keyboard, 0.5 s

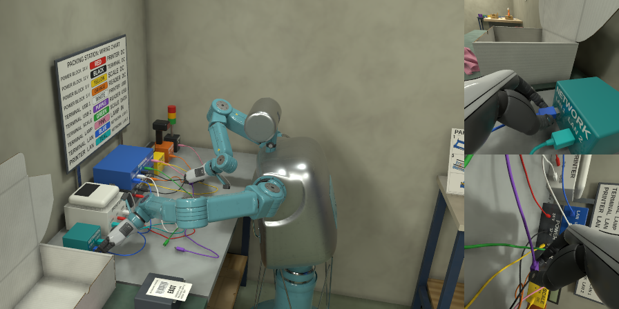R -136 898 1780, -25 64 73, -95 0 -33, 5, tips 15 33 124, 15 60 126, 7 45 65. L -407 937 1337, -71 70 9, 15 3 99, 2, tips 15 -36 124, 17 -61 125, 6 -45 65. Base. Camera 974, 2 40 92, 100 -4 0

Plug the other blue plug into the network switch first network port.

R> x5 L> a11 w4 q2 x2 thumb 0 -2 -2 index 0 2 -2 middle 0 0 -1
